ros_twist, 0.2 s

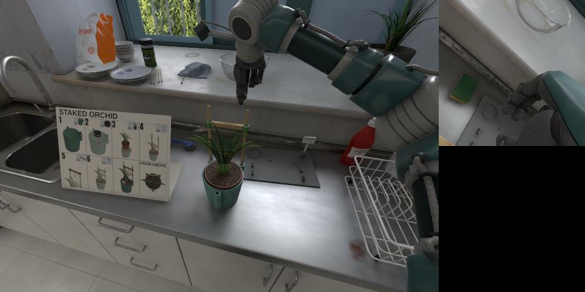R 640 -111 346, -7 0 -100, 97 -23 -7, 24, tips 15 27 124, 23 66 126, 6 66 126, -10 40 66, -22 39 60. Base. Head -5 40. Camera 139 -9 590, 76 -6 -64, -8 -100 0

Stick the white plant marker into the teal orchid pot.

twist: {linear: {x: 0.071, y: -0.200, z: -0.099}, angular: {x: 0.01, y: -0.03, z: -0.07}}
gripper: {position: 0.024}
thumb: {thumb_x: 0.000, thumb_y: 0.000, thumb_z: 0.000}
index: {index_x: 0.000, index_y: 0.000, index_z: 0.000}
middle: {middle_x: 0.000, middle_y: 0.000, middle_z: 0.000}
ring: {ring_x: 0.000, ring_y: 0.000, ring_z: 0.000}
little: {little_x: 0.000, little_y: 0.000, little_z: 0.000}
cmd_vel: {linear: {x: 0.000, y: 0.000}, angular: {z: 0.00}}
head: {pan: 0.00, tilt: 0.00}
